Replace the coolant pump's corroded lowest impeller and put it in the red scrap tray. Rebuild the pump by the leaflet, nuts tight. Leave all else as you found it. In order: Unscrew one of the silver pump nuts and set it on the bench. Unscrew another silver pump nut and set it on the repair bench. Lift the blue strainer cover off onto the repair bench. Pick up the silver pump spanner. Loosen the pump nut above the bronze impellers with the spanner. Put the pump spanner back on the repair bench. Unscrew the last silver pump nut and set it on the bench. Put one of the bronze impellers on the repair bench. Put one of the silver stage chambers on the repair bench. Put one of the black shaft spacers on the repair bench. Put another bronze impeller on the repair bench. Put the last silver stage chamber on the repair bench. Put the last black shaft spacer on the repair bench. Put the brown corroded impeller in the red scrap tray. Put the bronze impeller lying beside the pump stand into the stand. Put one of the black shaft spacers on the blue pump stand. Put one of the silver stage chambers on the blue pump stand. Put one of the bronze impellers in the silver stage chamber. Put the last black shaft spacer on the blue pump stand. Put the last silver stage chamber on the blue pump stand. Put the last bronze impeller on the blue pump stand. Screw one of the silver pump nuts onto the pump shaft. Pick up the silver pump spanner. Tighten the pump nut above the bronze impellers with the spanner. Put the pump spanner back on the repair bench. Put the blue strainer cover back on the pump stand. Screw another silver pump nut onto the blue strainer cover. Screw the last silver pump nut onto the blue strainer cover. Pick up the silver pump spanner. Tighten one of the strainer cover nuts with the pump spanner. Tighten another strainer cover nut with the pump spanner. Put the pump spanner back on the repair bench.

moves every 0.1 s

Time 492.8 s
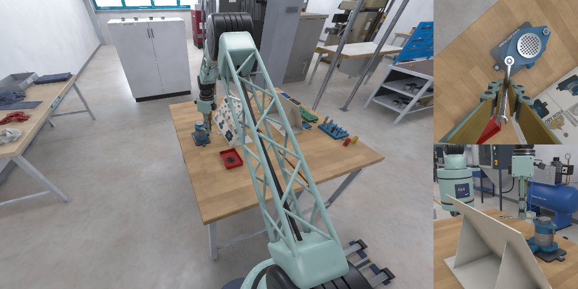C541 R484676492501600502548497588012e507522397

R494500492497510501500
R494500492497509501500
R494500492498509501500
R493500492498509501500
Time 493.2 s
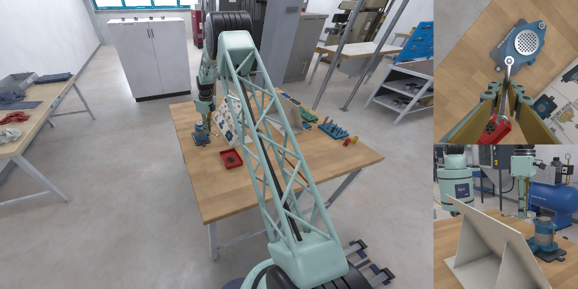C541 R483676490502600502559498581012e506522396

R493500492498510502500
R500499499500499500500
hold
hold
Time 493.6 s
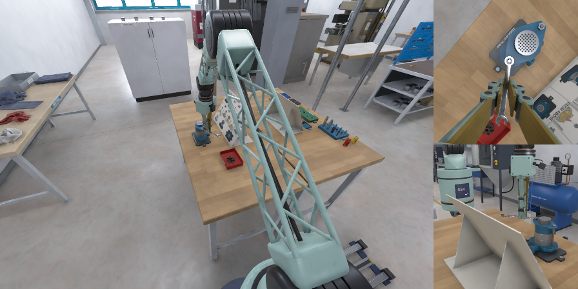C541 R484676490502600503558496581012e507521396

hold
hold
R496499497497503501500
R495499495496505502500
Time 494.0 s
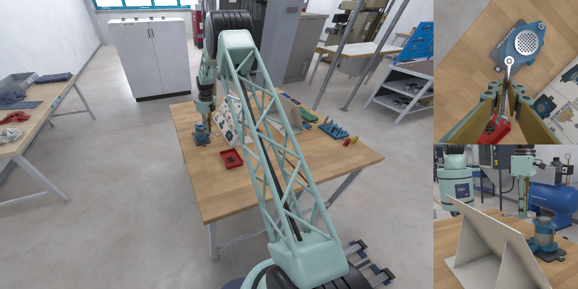C541 R483676490502600502559497581012e507522396

R495499494497506502500
R494499493499506501500
hold
R495499493497504501500
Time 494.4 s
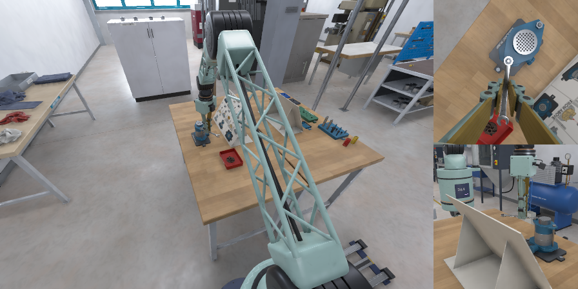C541 R483676490501600502561498579013e506521396

hold
hold
R498499498498496501500
R501499502498490501500
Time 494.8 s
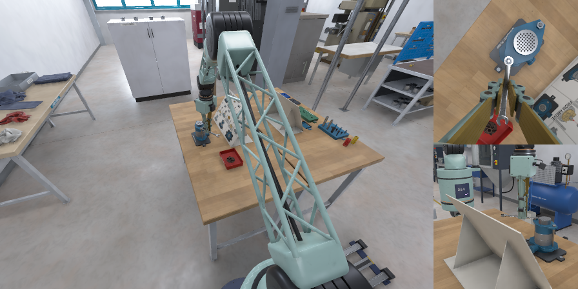C541 R483676490501600501558499581012e507522397

R501499503498493501500
hold
R498498500
R498495500
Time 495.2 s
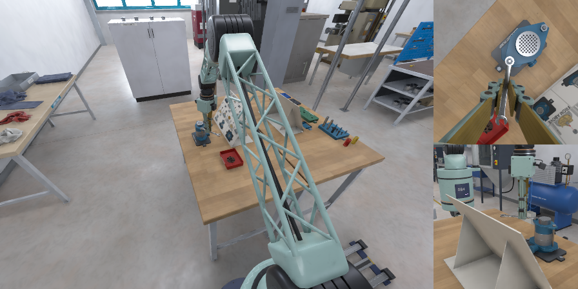C541 R484676491500600499554500584012e508523398

R498493500
R499492500
R499490500
R499487501500497500500
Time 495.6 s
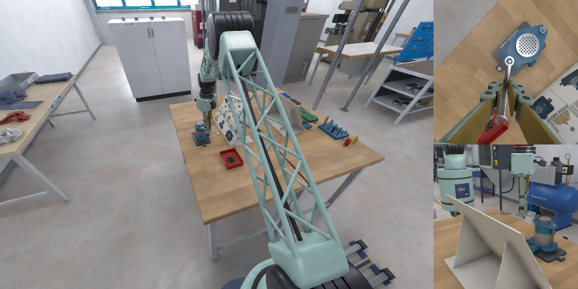C541 R484672491500600500553501585012e508522397

R497489503499491500500
R494494504499483500500
R491497506500472500500
R487497508500464500500
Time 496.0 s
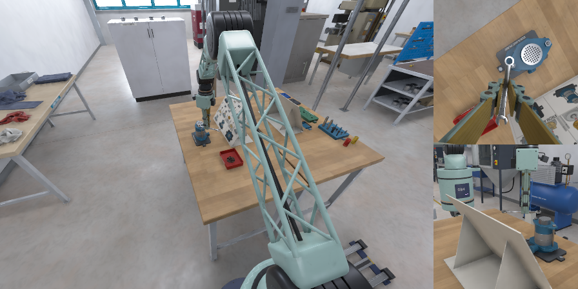C541 R481669493500600499529501596012e507522397

R486497509500460500500
R485498509501459500500
R485498509501459500500
R485499509501459500500
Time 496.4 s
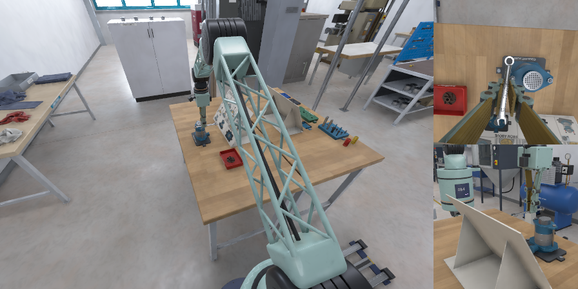C541 R475668497501600499467501594012e503526398

R485500509500459500500
R486499509500459500500
R486499509501459501500
R486501509500459501500
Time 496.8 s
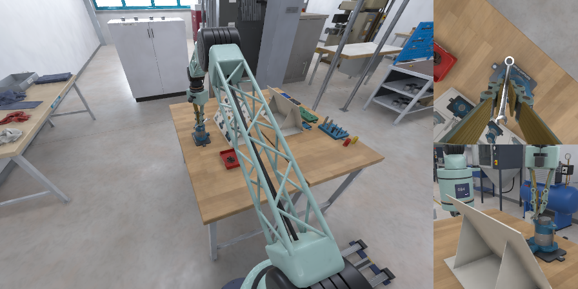C541 R469667501501600499417501556012e499532400

R485500509500459500500
R485499509501459500500
R486500508501459500500
R486501509501459501500
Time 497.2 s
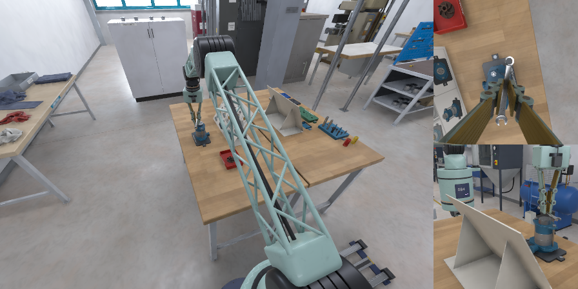C541 R462667505501600500400501496012e495538401

R485501510501459501500
R485500509500458500500
R485500509501458500500
R485501509501459500500
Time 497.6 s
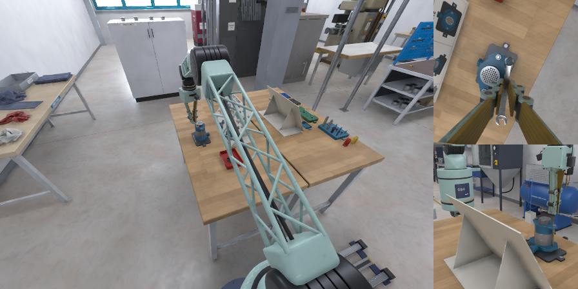C541 R456668509501600500423501436012e492545403

R486501509501460501500
R486503509500459501500
R486503509500458501500
R486503509501459501500
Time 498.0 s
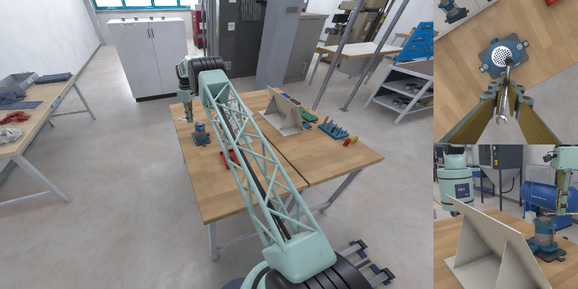C541 R449668513500600500476500403012e489554405

R486504509501462500500
R487506508501467500500
R491509505500477500500
R495508503500487501500
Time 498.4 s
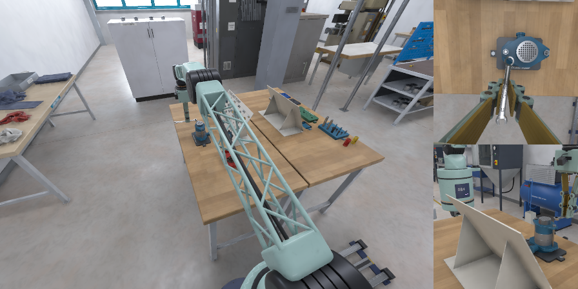C541 R445670516500600500522500402012e486565407

R498505501501494501500
hold
hold
hold
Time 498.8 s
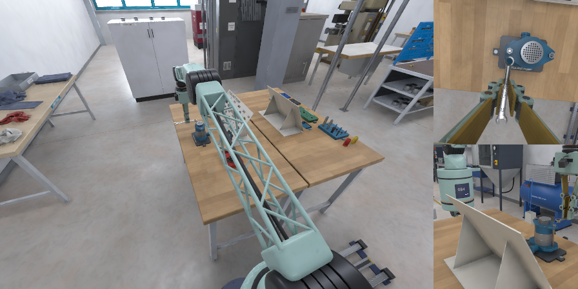C541 R444672516499600501530501405012e486564407

hold
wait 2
R501500500
hold
hold
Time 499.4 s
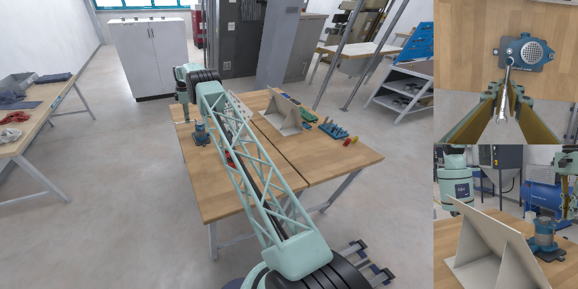C541 R444672516499600501530501405012e486564407

hold
R506501502499499500500
R511502504499498500500
R512503505
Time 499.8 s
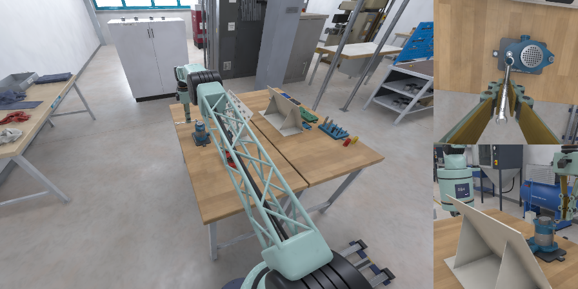C541 R446673517500600500531500405012e487566408

R510501504
R507502502
R503503501
R500502500
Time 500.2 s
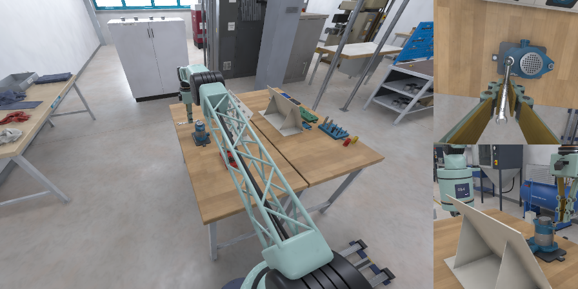C541 R449674518499600500531500405012e489566409

R500501500
R500501500
hold
hold
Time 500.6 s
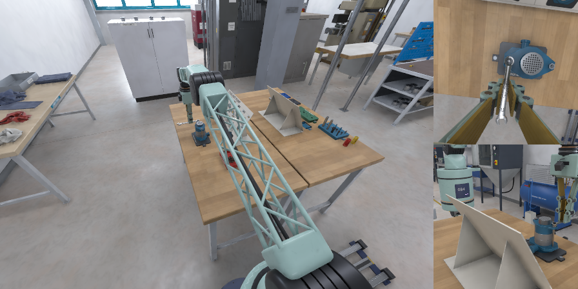C541 R449674518500600500532500405012e489566409

R500500500500500500500
hold
R500500499
R501500500
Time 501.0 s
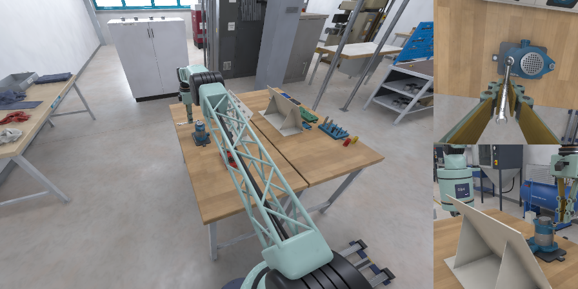C541 R449674518500600500532501405012e489566409

hold
hold
R500500500
R500501500
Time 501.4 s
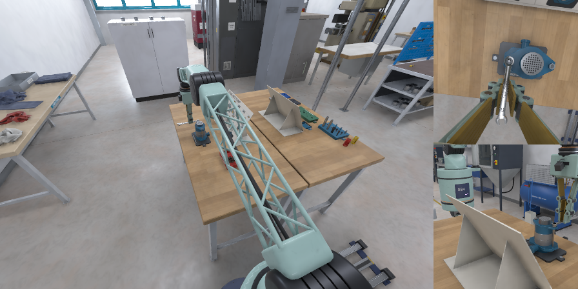C541 R449674518500600500532500405012e489567409

R500502500
hold
hold
hold
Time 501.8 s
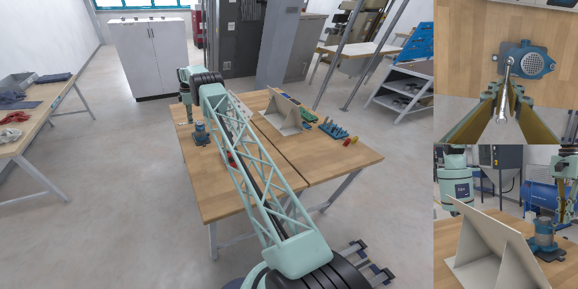C541 R449675518500600500532500405012e489567409

hold
hold
R500501500
R500502500500501500500
